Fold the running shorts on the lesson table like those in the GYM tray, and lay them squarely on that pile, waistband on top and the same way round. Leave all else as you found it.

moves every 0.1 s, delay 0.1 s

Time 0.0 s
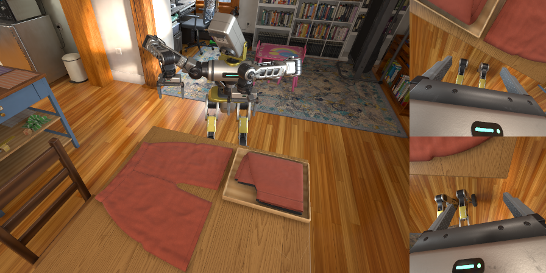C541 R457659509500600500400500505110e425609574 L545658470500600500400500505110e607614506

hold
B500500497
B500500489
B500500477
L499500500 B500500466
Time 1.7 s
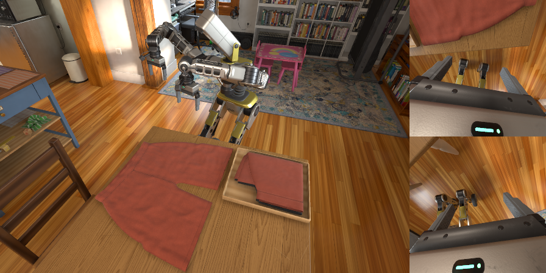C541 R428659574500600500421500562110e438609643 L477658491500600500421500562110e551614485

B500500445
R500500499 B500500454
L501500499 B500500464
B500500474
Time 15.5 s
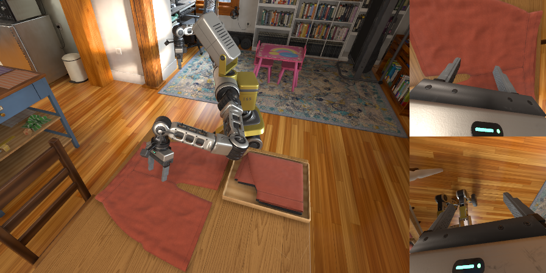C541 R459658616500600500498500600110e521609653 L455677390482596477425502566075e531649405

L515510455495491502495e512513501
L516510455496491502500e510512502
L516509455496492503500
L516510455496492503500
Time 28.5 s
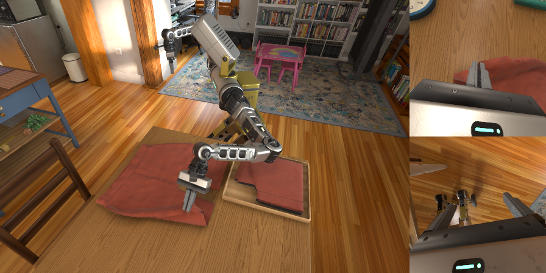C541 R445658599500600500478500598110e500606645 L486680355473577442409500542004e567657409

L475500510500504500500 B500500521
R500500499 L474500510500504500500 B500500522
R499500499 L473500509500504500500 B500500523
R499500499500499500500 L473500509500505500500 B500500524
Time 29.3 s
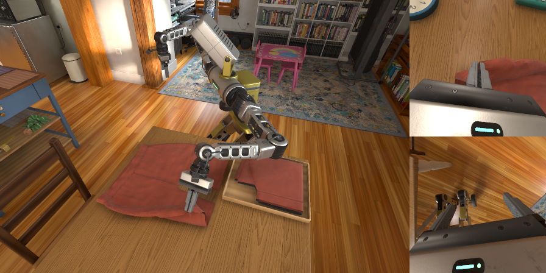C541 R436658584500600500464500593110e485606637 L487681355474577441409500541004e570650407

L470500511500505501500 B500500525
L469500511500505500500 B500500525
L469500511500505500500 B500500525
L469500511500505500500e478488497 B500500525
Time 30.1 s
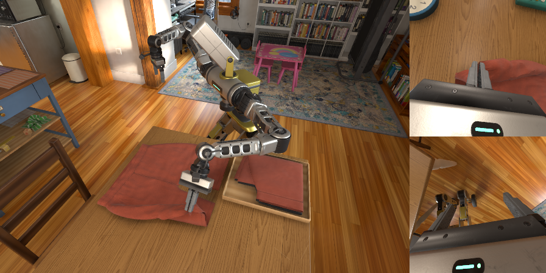C541 R430658567500600500451500587110e470605627 L488680355474577442409500541004e571642407

R500500501 L469500511500505500500 B500500524
L469499511500505500500 B500500524
L470500511500505500500 B500500524
L471500510500505500500 B500500523
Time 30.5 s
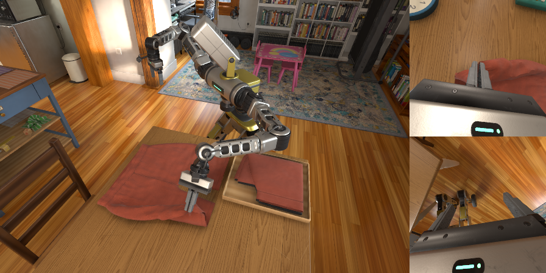C541 R428658559500600500444500583110e463605622 L487681355474577442409500541004e571639408

R500500501 L471500510500505500500 B500500523
L471500511500505500500 B500500522
R500500501 L472500510500504500500e478495500 B500500522
R501500501500501500500 L473500510500504500500e480493501 B500500521
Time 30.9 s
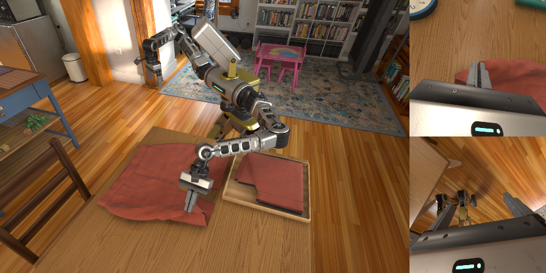C541 R427658551500600500439500579110e457606616 L487681355474577442409500541004e570638409

L473499509499504500500 B500500520
R500500502 L474499509499504500500 B500500519
L475500509500504500500 B500500519
R500500502 L476500509500504500500 B500500518
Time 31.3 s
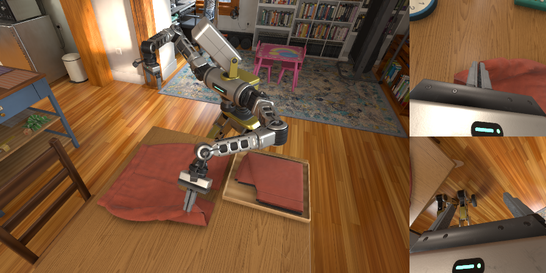C541 R426659544500600500435500576110e453606611 L486680355474576441409500541004e569636411

L477500508500504500500 B500500517
R500500502 L478500508500504501500 B500500516
R500500502500501500500 L479500508500504500500 B500500515
L480500507500503500500 B500500514
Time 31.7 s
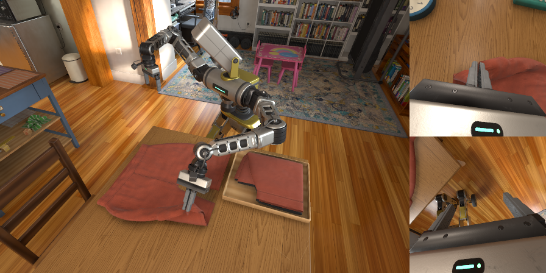C541 R426659539500600500431500572110e449606607 L485681356473576441409500542004e568636412

R500500502 L481500507500503500500 B500500513
L482500506500503500500 B500500512
R500500502 L484499506500503500500e487496502 B500500511
R500500502500501500500 L485500506500502500500 B500500510
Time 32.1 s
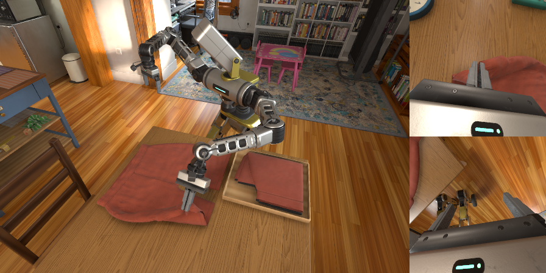C541 R426658535500600500429500570110e447607604 L484681356473577442410500543004e567636414

R500500502 L486500505500502500500 B500500508
R500500502 L488500504500502500500 B500500507
R500500503 L489500504500502500500 B500500506
L491500504 B500500505
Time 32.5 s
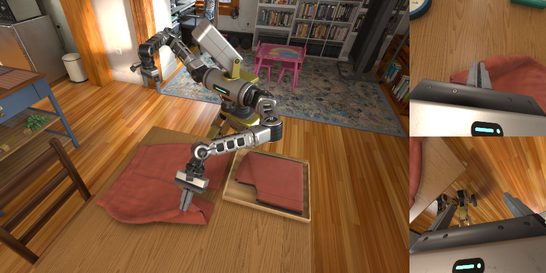C541 R426658533500600500427500569110e445608602 L483681356472577442410500543004e565635415

R500500502500501500500 L492500503500501500500 B500500504
R500500502 L494500502500501500500 B500500503
R500500502 L495500502500501500500
R500500502 B500500501
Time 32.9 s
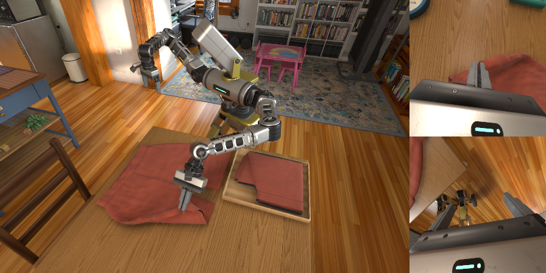C541 R426658532500600500427500568110e444608602 L481681357472577442410500544004e564635415

L497499502500501500500 B500500502
L497499502 B501500504
R500500498 L497500503 B502500505
R500500497 L496501503500501500500 B502500507
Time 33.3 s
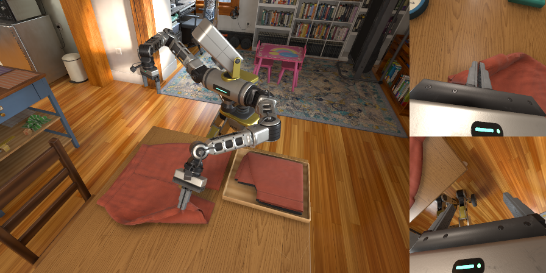C541 R426658532500600500427500568110e444609602 L481680357472577442410500544004e564635416

R500500497 L495500504 B502500510
R500500496500499500500 L494499505500501500500 B503500512
R500500496 L492500507500502500500 B504500513
R500500497500499500500 L489501508500503500500 B504500515
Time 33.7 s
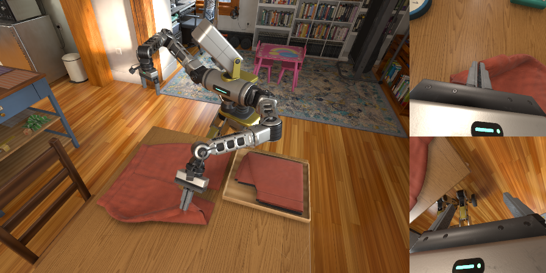C541 R425658527500600500424500565110e441608597 L483680356473577442410500543004e565635416

R501500497 L487500509500503500500 B504500517
R501500497500499500500 L485499510500503500500 B504500518
R500500497 L484500510500503500500 B505500519
R500500497 L482500511500503500500e489496503 B505500520
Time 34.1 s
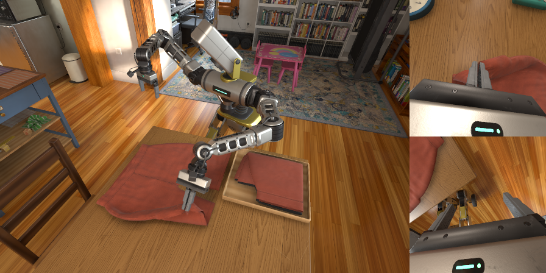C541 R425658518500600500421500561110e437607589 L485680356473577442409500542004e567636416

R500500497500499500500 L481500512500503500500 B506500521
R501500498 L480500513500504500500 B506500522
R500500498 L479501513500504500500 B506500523
R501500498 L477500514500504500500 B506500524
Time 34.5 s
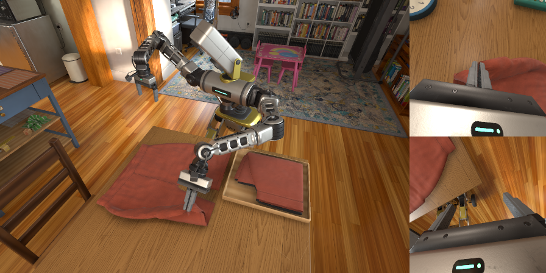C541 R425658508500600500416500555110e432606580 L486681355473577441409500541004e567635416

L477499515500504500500 B506500524
L476500515500505500500 B506500524
R500500500 L475500515500505500500 B506501524
R500500499 L475500514500505500500e483498504 B506501525
